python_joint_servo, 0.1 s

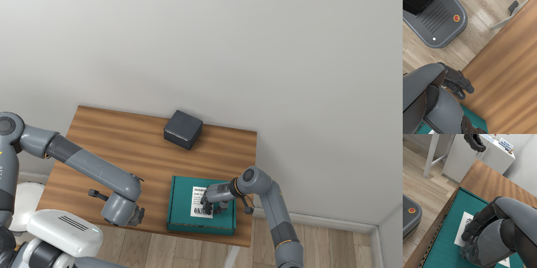R joints 40 69 -54 82 -61 73 96, 490 -232 77, -12 1 -99, -6 100 2, 5, tips 16 36 123, 24 58 124, 6 57 124, -14 58 121. L joints 93 46 -84 127 -113 82 103, 409 15 185, 89 -1 -45, 45 -1 89, 63, tips 17 -7 124, 27 -86 125, 6 -86 125, -16 -86 121. Torso joints 636. Base. Camera -112 -246 1323, 58 9 -81, 25 -97 8
right.servo_j([0.696, 1.196, -0.946, 1.424, -1.061, 1.269, 1.678])
right.gripper.move(0.005)
right.move_thumb(0.016, 0.036, 0.123)
right.move_index(0.024, 0.058, 0.124)
right.move_middle(0.006, 0.057, 0.124)
right.move_ring(-0.014, 0.058, 0.121)
left.servo_j([1.619, 0.795, -1.474, 2.211, -1.965, 1.432, 1.794])
left.gripper.move(0.063)
left.move_thumb(0.017, -0.007, 0.124)
left.move_index(0.027, -0.086, 0.125)
left.move_middle(0.006, -0.086, 0.125)
left.move_ring(-0.016, -0.086, 0.121)
torso.move(0.636)
base.move(0.000, 0.000, 0.000)

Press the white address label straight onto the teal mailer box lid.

right.servo_j([0.700, 1.200, -0.944, 1.428, -1.060, 1.274, 1.684])
right.gripper.move(0.006)
right.move_thumb(0.017, 0.036, 0.124)
right.move_middle(0.006, 0.058, 0.125)
left.move_index(0.028, -0.086, 0.125)
left.move_ring(-0.016, -0.085, 0.121)
